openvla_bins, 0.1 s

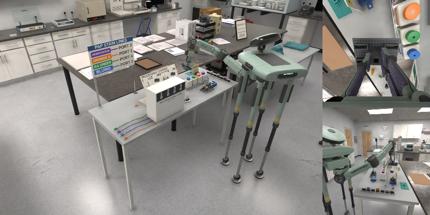R 267 -450 2346, -14 80 59, 32 60 -74, 22. Base. Camera 2023, -1 -83 -55

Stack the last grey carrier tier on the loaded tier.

133 126 117 127 139 138 0 128 128 128
